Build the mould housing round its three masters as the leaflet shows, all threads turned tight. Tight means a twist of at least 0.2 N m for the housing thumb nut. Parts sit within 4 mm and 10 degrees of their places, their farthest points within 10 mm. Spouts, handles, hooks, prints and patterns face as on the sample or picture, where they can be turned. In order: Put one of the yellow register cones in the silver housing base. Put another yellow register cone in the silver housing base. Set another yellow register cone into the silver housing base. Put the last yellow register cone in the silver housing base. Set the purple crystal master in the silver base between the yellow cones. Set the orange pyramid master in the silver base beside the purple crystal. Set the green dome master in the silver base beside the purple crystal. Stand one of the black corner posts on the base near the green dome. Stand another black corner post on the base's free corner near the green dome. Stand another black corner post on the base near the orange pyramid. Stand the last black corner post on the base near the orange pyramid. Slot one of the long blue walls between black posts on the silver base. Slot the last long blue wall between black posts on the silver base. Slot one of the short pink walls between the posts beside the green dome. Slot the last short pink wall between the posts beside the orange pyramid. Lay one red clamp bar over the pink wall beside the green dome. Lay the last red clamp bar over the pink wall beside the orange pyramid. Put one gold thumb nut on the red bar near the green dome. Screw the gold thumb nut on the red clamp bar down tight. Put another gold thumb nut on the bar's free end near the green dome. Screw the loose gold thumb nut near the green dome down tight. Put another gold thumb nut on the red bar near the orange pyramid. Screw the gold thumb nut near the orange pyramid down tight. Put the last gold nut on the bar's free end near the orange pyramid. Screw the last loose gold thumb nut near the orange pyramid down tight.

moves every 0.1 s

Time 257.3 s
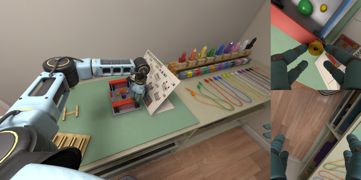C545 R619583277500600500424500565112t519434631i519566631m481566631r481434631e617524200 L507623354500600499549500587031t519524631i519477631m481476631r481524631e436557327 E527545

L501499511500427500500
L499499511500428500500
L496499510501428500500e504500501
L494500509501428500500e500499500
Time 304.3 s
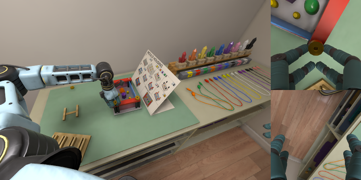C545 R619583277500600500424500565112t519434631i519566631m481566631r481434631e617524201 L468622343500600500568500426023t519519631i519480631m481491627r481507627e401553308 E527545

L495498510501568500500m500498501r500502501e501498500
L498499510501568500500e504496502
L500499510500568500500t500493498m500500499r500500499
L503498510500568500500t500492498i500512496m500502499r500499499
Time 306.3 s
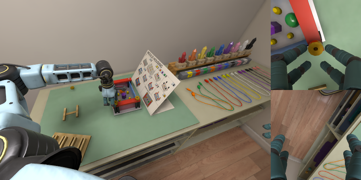C545 R619584277500600500424500565112t519434631i519566631m481566631r481434631e617524200 L467622346500600500505500400032t519524631i519476631m481482629r481518629e401553309 E527545

L502500488500432500500m500494502r500506502
L505499489500432500500
L507499491500432500500r500503501
Re499500501 L508499492500433500500e504497504
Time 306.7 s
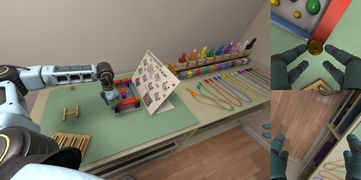C545 R619584277500600500424500565112t519434631i519566631m481566631r481434631e617524200 L469622343500600500578500437032t519524631i519476631m481477631r481523631e401554308 E527545

L509499494500433500500m500499500e506497506
L510499496500432500500e507498507
L510500498500432499500e509497507
L510500500501432499500
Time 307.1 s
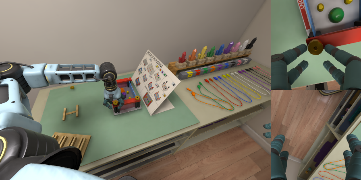C545 R619583277500600500424500565112t519434631i519566631m481566631r481434631e617524200 L472622342500600500599500515032t519524631i519476631m481477631r481523631e403552310 E527545

L510500503501432500500
L509499505500433500500
L508499506500433500500
L506499508500433500500
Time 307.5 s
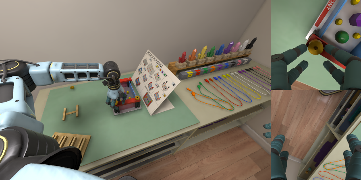C545 R619583277500600500424500565112t519434631i519566631m481566631r481434631e617524200 L475622343500600500564500577032t519524631i519476631m481477631r481523631e406552313 E527545

L503500509500432500500
L501500510500432500500e505499504
L499500510501432500500e504497503
L497499510501432500500e503496502
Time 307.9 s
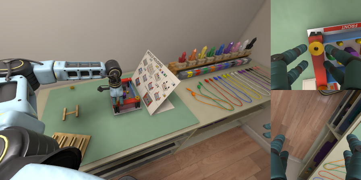C545 R619583277500600500424500565112t519434631i519566631m481566631r481434631e617524200 L476622348500600500475500597032t519524631i519476631m481477631r481523631e408552315 E527545

L495499509501433500500
L493499508500433499500
L491499506500433499500
L490500504500432500500
